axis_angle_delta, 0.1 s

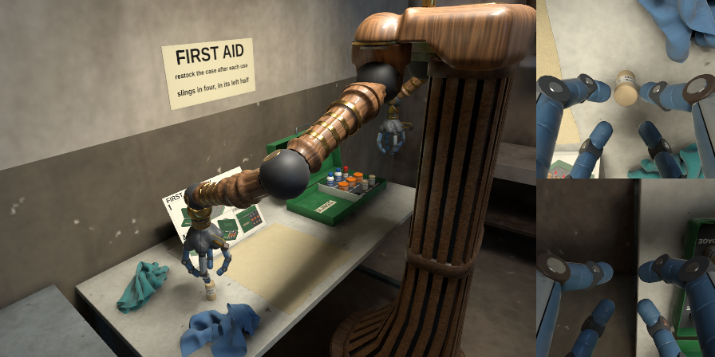R 332 -694 979, 0 0 -100, 79 61 0, 46, tips 0 -33 179, 33 0 179, 0 33 179, -32 0 179. L 491 598 917, 0 0 -100, -61 79 0, 51, tips 0 35 179, 36 0 179, 0 -36 179, -35 0 179. Base. Camera -291 1266 1678, 56 -73 -40, -81 -59 -5

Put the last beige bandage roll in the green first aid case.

right position: 0.0 0.0 0.0; thumb: 0.0 0.0 0.0; index: 0.0 0.0 0.0; middle: 0.0 0.0 0.0; ring: 0.0 0.0 0.0
left position: 0.0 0.0 -2.2; rotation: 0.96 -0.23 0.19 0.1; index: 0.0 0.0 0.0; middle: 0.0 0.0 0.0; ring: 0.0 0.0 0.0
base: 0.0 0.0 0.0
